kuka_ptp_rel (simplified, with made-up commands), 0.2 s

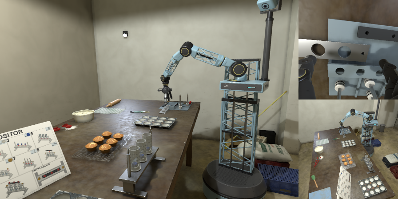R joints 66 62 -32 84 34 46 50, 88 -753 85, -8 4 -100, -93 -37 6, 152, tips 0 -90 176, 30 125 157, 0 87 178, -30 122 159. Torso joints 720. Base. Camera 1960 487 566, -76 -62 -20, -62 78 -3

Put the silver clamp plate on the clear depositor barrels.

PTP_REL {A1 0.32, A2 1.04, A3 0.46, A4 -0.39, A5 0.36, A6 -0.73, A7 -0.13}
GRIP(151.9)
